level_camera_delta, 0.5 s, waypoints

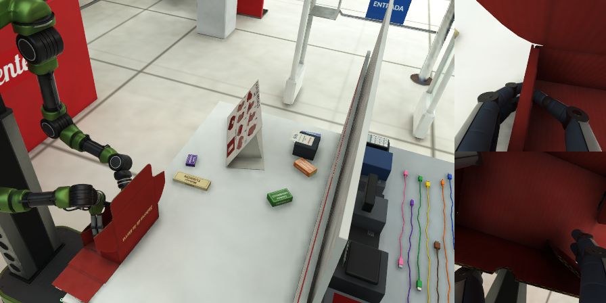R -421 1219 963, 12 99 -4, -2 -3 -100, 126, tips 0 -76 145, 12 74 147, -12 73 147. L -255 1236 1050, 66 73 -18, -33 7 -94, 3, tips 0 11 142, 12 -9 145, -12 -10 145. Base. Camera 1261, 4 65 76, 100 -6 0

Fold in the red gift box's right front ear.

R490451488500503499486t500516500i500486499m500500500 L499515501499501501501t500502500i500498500m500498500 B500500500
